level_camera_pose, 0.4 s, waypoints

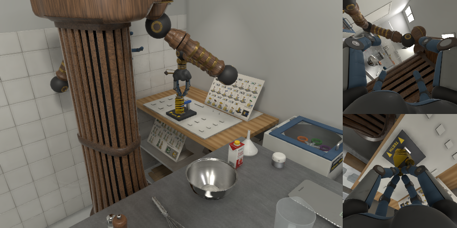R 59 668 1698, -1 100 0, 81 1 59, 16, tips 0 -16 178, 18 1 180, 0 20 181, -16 3 179. L -263 329 1667, 66 -30 -69, 4 -90 43, 138, tips 0 79 179, 78 0 179, 0 -79 179, -78 0 179. Base. Camera 1714, -1 44 90, 100 2 0
R515667675499600500581501559016t500500500i500500500m500500500r500500500 L434582667566470431504410543138t500500500i500500500m500500500r500500500 B500500500

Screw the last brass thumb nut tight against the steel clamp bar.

R514668675500600500599501514012i497498499m500497499r501494500 L434582667566470431503410543138
